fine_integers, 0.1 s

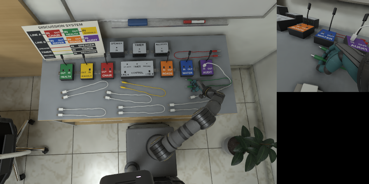R 442 -249 -2, 2 57 -82, 100 -2 0, 4, tips 15 26 90, 15 50 91, 5 37 63. Base. Camera 113 136 1280, 23 -2 -97, -4 -100 2
44156,-24870,-181,-18979,-18537,-5998,418,1525,2642,9038,1516,4958,9144,506,3682,6252,0,0,0

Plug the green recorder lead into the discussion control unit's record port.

44127,-24868,-320,-18995,-18518,-5991,120,1443,2741,9035,1515,4606,9140,500,3610,6193,2,19,1
